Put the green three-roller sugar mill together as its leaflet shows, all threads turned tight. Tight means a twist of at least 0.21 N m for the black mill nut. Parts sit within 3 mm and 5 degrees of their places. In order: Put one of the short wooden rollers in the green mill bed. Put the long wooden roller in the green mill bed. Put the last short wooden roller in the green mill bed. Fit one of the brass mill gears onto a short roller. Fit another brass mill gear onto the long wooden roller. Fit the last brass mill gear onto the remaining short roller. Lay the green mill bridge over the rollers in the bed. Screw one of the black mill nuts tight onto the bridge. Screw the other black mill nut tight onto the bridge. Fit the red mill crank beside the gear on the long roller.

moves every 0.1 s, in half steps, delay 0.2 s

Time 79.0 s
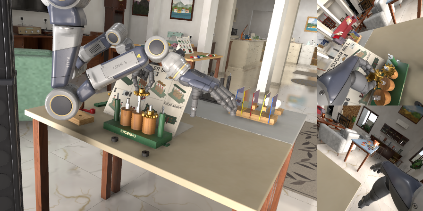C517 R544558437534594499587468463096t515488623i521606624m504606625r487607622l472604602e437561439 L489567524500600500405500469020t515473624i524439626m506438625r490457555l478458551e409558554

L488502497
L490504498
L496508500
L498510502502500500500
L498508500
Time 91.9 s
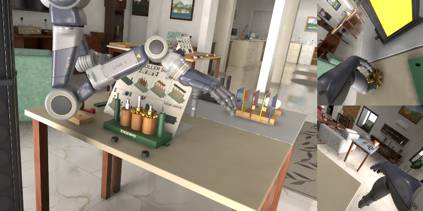C517 R544558438534594499587468463096t515488623i521606624m504606625r487607622l472604602e437561439 L440612666500600500476500403028t515477625i524434626m506434625r490460566l478461560e421552564

Lt500498500i500502500m500501500
Lt501488497i499507498m500505498r500500499l501500499
Lt502478493i498512496m499509495r500500497l501500497
hold
Lt502478493i498513496m500510496r500500497
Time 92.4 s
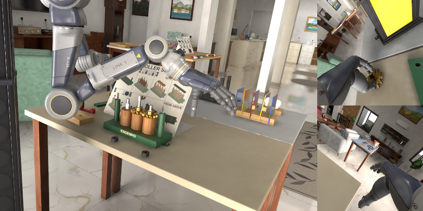C517 R544558438534594499587468463096t515488623i521606624m504606625r487607622l472604602e437561439 L440612666500600500476500403022t515474625i524437626m506437626r490460565l479461559e421552564

Lr500500497l501500498
Ll501500498
Lr500500497l500500498
Lr500500497l500500498
L500496498
Lr500499497l500499498
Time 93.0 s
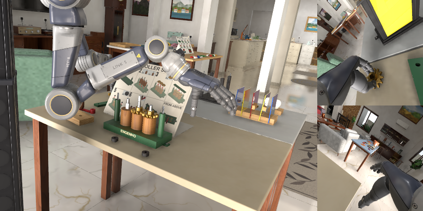C517 R544558438534594499587468463096t515488623i521606624m504606625r487607622l472604602e437561439 L440612666500600500476500403021t515473624i524437626m507438625r490460560l479461555e421552564

hold
hold
L496474490m499510496r499499499l500499499
L493450480500502498500
L488434459500508498500t502477493i497514496r499499499l500499499
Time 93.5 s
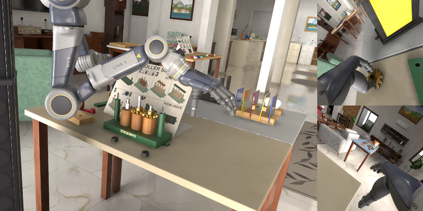C517 R544558438534594499587468463096t515488623i521606624m504606625r487607622l472604602e437561439 L440612666500600500476500403021t515473624i524437626m507438625r491459557l479460552e421552564

L483424441500516500500t503475492i497515495m499512495r500498499
L481422429500526500500t503472490i497517494m499513494
L482430423500534500500t503470489
L484438419498536500500
L486444415498536500500
